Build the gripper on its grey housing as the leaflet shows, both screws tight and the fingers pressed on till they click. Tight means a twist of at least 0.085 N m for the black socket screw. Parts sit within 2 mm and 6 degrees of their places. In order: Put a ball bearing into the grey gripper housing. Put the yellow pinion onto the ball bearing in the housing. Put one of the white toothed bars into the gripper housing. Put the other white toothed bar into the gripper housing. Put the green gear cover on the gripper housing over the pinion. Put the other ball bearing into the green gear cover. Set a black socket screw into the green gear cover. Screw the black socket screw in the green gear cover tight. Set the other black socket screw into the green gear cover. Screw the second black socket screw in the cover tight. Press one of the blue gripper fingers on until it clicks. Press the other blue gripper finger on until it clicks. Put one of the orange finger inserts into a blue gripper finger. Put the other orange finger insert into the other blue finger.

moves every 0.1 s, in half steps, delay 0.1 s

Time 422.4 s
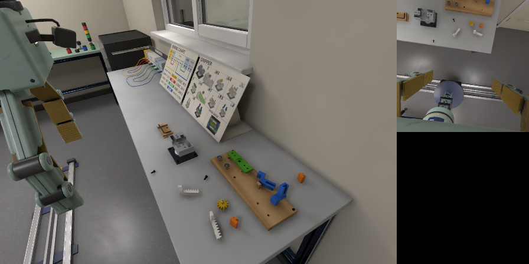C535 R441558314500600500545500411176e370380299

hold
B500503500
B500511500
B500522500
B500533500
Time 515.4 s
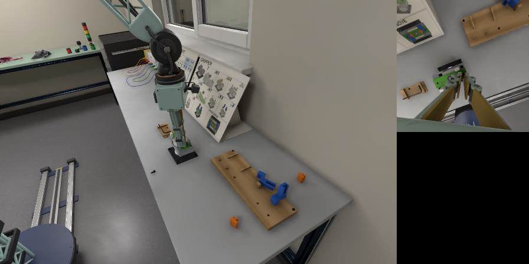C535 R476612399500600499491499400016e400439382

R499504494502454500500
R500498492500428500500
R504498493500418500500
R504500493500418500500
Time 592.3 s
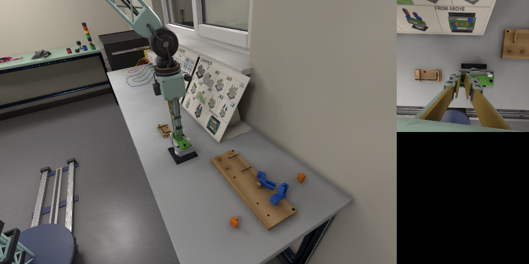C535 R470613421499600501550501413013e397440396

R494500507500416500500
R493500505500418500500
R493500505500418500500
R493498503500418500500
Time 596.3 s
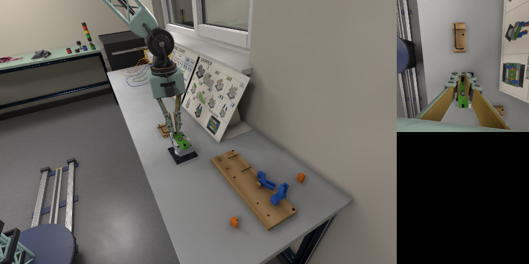C535 R467613422499600500596501528009e396439397

R506500501500562500500
R506500501500578500500
R508500500500584500500
R508500500500584500500
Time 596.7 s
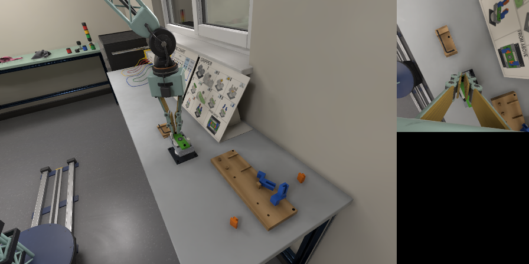C535 R469613422499600500598501479008e396439396

R507500497500582500500
R507500497498580498500
R507500495498582498500
R505500495498582500500
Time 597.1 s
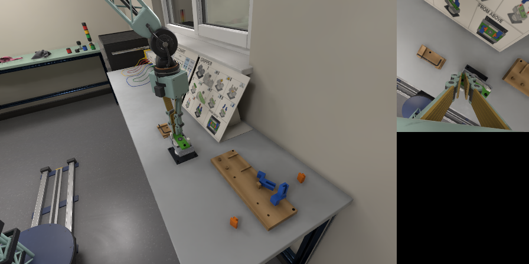C535 R470613421500600500568501427008e397440396

R505500495500584500500
R504500493500584500500
R504500493498584500500
R502500492498578500500
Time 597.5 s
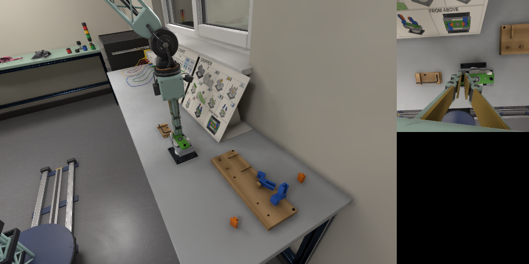C535 R471613420499600501512501401008e397440395

R501500496498550500500
hold
hold
hold
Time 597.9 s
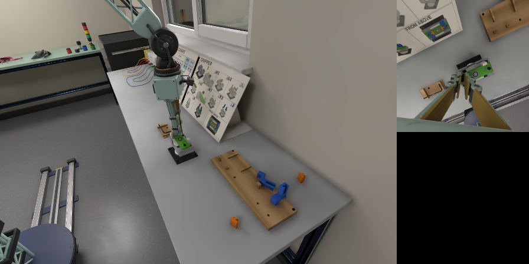C535 R471613419499600500489500401008e397440395

R500500500500498498510
R502500500500490500505
R501500504500462500500
R501500506502432500500
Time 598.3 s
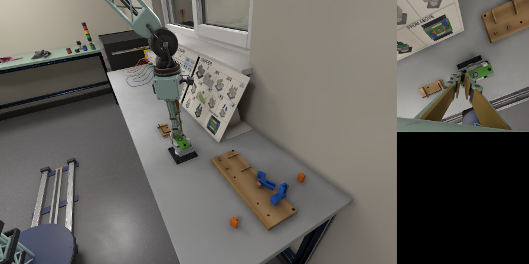C535 R471613420500600500509500400014e397440395

R496500507502416500500
R496502507500414500500
R496500507500414500500
R496500507500416500500
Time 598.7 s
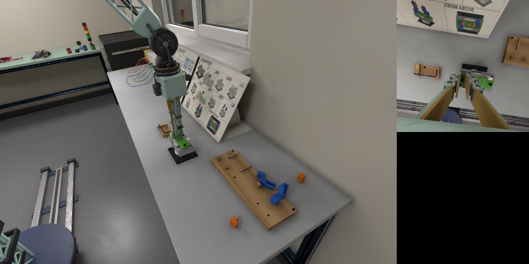C535 R470613421499600500560500420014e397440396

R495500505502418500500
R493500505502418500500
R491500502500418498500
R491500502500418498500
